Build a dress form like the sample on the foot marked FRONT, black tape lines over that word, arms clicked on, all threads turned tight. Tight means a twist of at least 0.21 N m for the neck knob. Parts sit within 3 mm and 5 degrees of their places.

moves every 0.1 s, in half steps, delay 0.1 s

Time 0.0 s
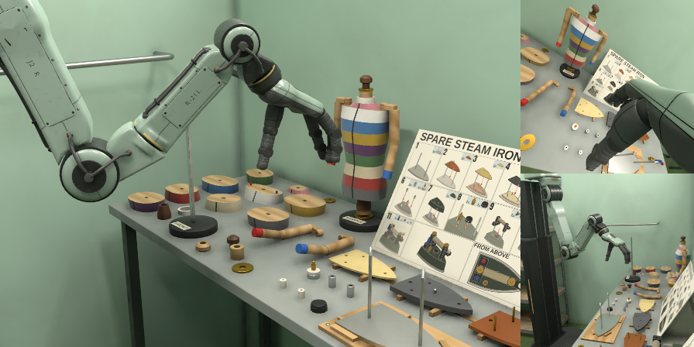C516 R516577564500600500590500543115t519487648i527625649m505626650r484626645e424573536

hold
Rm500498500
Ri497500500m500477498r500488501
Ri495500500m501448482r500451492
Ri493500499m502436455r502430465
Rm502455450r503441438
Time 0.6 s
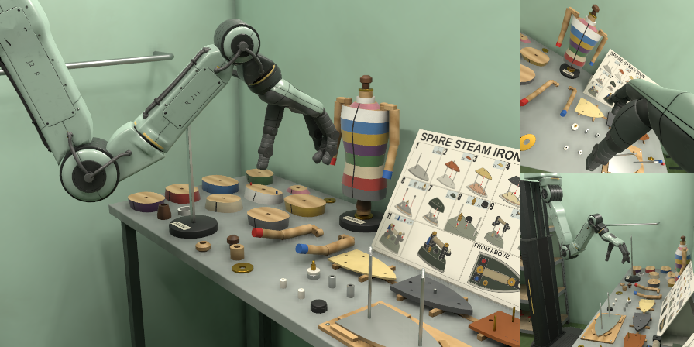C516 R516577564500600500590500543091t519487648i522623649m506572629r483575635e424573536

Rm502481465r503473446
Rm501496487r501495471
Rm500498492r500500491
Ri500501500m500500494
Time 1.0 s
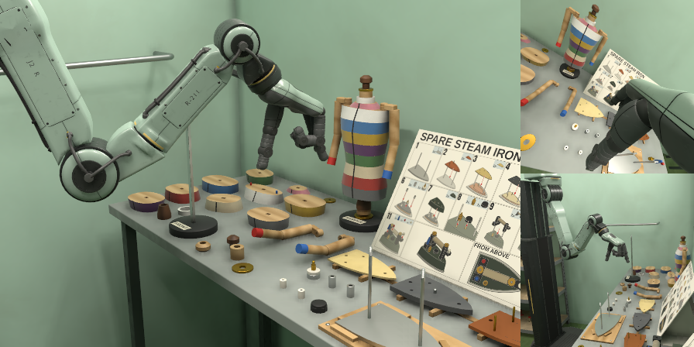C516 R516577564500600500590500543080t520487647i520621650m508552592r487548580e424573536

R490516506504498501500t500503501i500497500m500500496r500500499
R478544515507494504500t500507501i500493500
R466566520511492507500t500510501i500491500
R461576523515490508500t500511500i500491500
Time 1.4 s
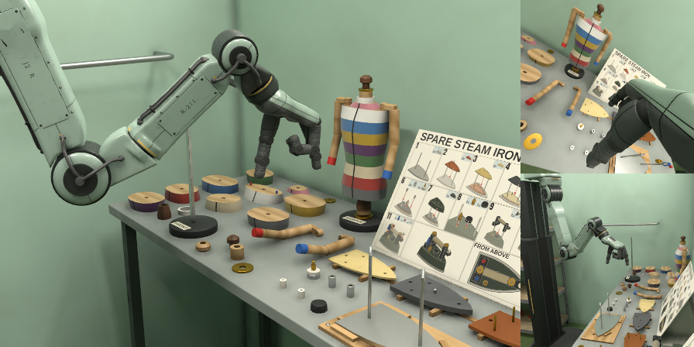C516 R510588568496600506588500547067t520496649i520612650m508553590r487548580e417575535

R459580525517490508500t500510500i500490500
R458582527517490508500t500510500i500490498
R458582527515490508500t500510500i500489492
R458582527515488508500t500510495i501490486
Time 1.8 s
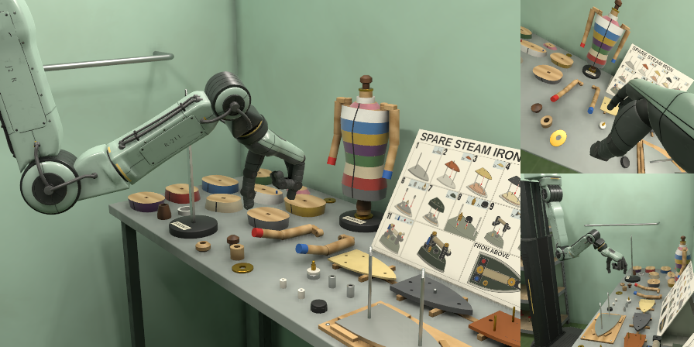C516 R502604574490598516585500553050t520507649i520599647m508553590r487548580e405578532

R458582527516488510500t500511488i501492486
R461582525514490510500t501510484i501497492
R461582525514490510500t501505489i501498494
R460582527514490510500t501503494i500499499
